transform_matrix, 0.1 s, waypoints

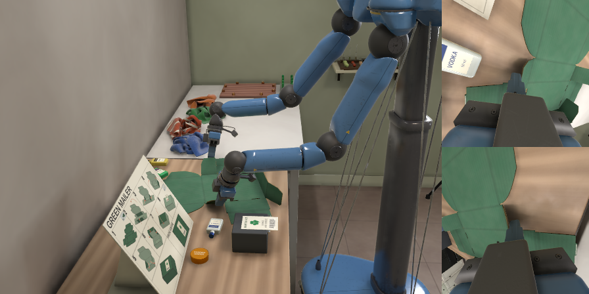R 634 -207 44, 19 43 -88, 7 -90 -43, 0. L 606 151 44, 25 -39 -88, 6 -90 42, 0. Base. Camera 618 1571 871, -2 -92 -39, -100 4 -4
right matrix: 0.980 0.066 0.190 0.634 -0.022 -0.903 0.430 -0.207 0.200 -0.425 -0.883 0.044; gripper: 0.000
left matrix: 0.965 0.065 0.253 0.606 0.164 -0.904 -0.394 0.151 0.203 0.422 -0.884 0.044; gripper: 0.000
base: 0.000 0.000 0.000

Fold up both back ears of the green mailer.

right matrix: 0.979 0.148 0.140 0.635 0.073 -0.897 0.437 -0.163 0.190 -0.417 -0.889 0.065
left matrix: 0.979 -0.013 0.202 0.615 0.072 -0.910 -0.407 0.107 0.190 0.413 -0.891 0.067
